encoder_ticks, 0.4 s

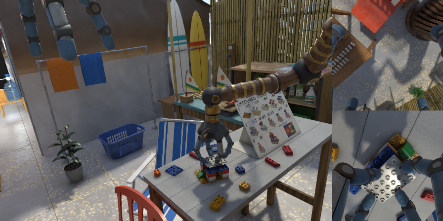R joints 52 47 -110 106 43 -87 89, 520 -111 91, 0 -1 -100, 90 -43 0, 45, tips 0 -30 177, 48 0 178, 0 35 177, -50 0 178. L joints -27 107 69 135 -116 -92 -21, 368 479 633, 0 0 -100, 0 -100 0, 195, tips 0 110 179, 110 0 179, 0 -110 179, -110 0 179. Torso joints 585. Base. Camera -65 572 642, 75 -57 -33, -63 -77 -10
2635,2580,799,3254,2537,1053,3058,45,0,-30,177,48,0,178,0,35,177,-50,0,178,1740,3261,2839,3583,730,998,1805,195,0,110,179,110,0,179,0,-110,179,-110,0,179,585,0,0,2048

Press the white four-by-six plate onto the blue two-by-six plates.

2639,2573,794,3246,2529,1064,3058,30,0,-26,175,40,0,176,0,27,174,-42,0,176,1740,3262,2839,3583,730,998,1805,195,0,110,179,110,0,179,0,-110,179,-110,0,179,585,0,0,2048
